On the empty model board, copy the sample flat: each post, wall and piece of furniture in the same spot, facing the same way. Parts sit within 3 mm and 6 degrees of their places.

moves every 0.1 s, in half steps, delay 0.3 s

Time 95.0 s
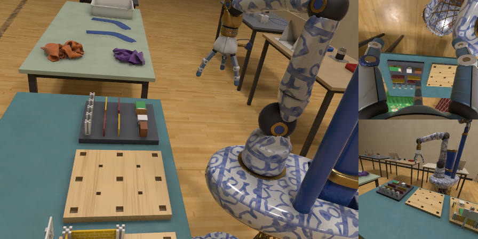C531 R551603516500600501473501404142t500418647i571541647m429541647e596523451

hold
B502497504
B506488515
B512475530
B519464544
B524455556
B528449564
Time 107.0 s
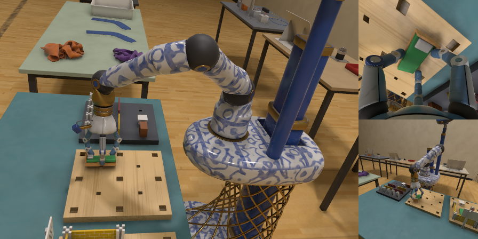C531 R456663449503598482478519596059t500460647i531519646m469518646e519561438

Ri498497499
hold
Ri499497500m501498500
hold
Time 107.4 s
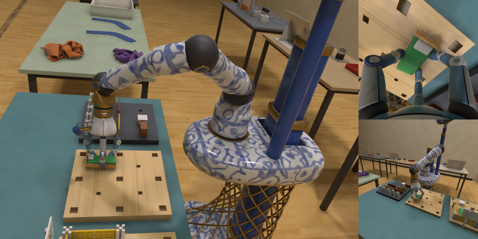C531 R456664449503598481479519596052t500460646i527517645m474516645e519561438

R498502504i500496500m500497500
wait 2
R500498504i500496499
R499490502
R499480502
R499468502504502502500
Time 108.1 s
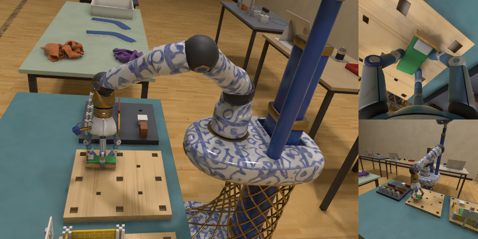C531 R456664449503598481478519596052t500460646i527517645m474515645e519561438

R501460498508502502500
R502456492512502503500
R502470490512504503500i499495499m500495499
R503492488513504501500
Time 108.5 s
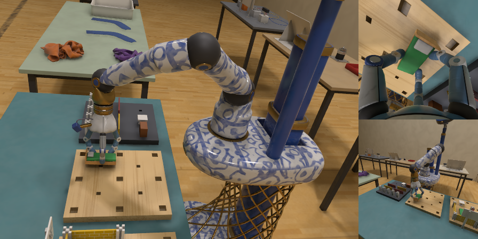C531 R455659450502599483479517596052t500461646i527517645m474516645e522559438

R502516492513504501500e514524471
R501528494513504501500
R501528498508502502500
R500520500504500502500
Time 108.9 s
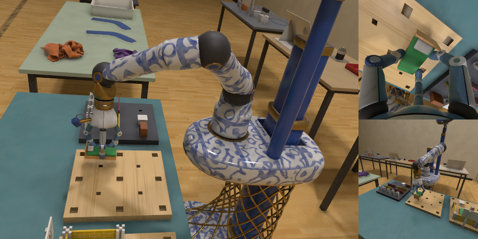C531 R456655448500600492481508598052t500461646i527517645m474516645e527560434

R499512502502500501500
hold
R500502500t500510498i500495500m499495500
hold
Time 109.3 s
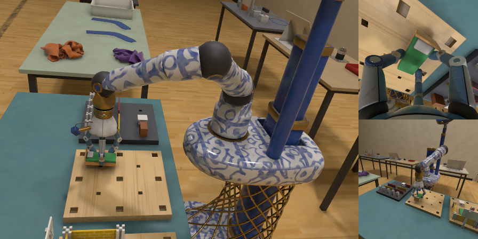C531 R456660447499600497483503598052t500461646i527517645m474516645e527563431

hold
R502500501
hold
R500500500
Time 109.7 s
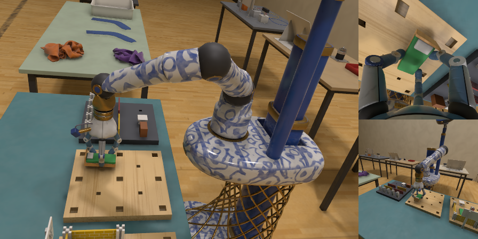C531 R456660447499600497483502598052t500461646i527517645m473516645e527563431

hold
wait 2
R500500500504500497500
R498498499510498493500t500509498i501494499m498494499
R496498498510496493500
